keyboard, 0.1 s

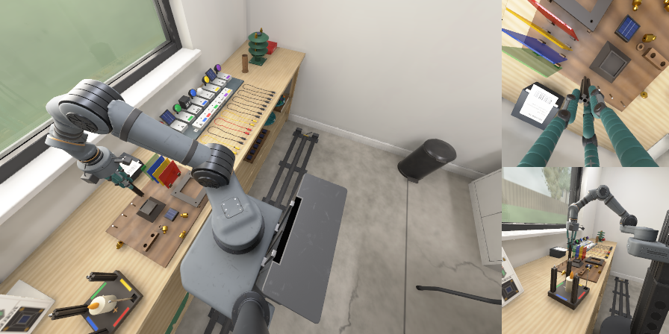R -524 695 346, 0 100 1, 78 1 -62, 23. Base. Camera 839, 0 85 53, 100 0 0

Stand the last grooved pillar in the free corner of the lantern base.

> d1 r15 s5 e2 x23
